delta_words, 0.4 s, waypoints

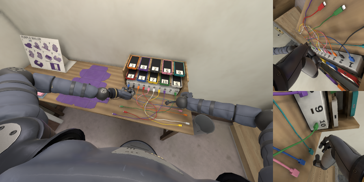R 395 636 346, 59 81 -6, 21 -7 98, 13, tips 17 27 107, 17 67 108, 6 43 74, -10 40 66, -22 39 60. L -35 534 392, 49 21 84, -67 -53 52, 0, tips 22 -44 80, 18 -48 125, 6 -44 75, -10 -40 66, -22 -39 60. Base. Head 14 55. Camera 668, 0 82 57, 100 0 0

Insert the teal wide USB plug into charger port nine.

R left 2 down 35 ccw 1 open 1t500500500i500500500m500500500l500500500 L right 0t500500500i500500500m500500500r500500500l500500500 B500500500 E501500
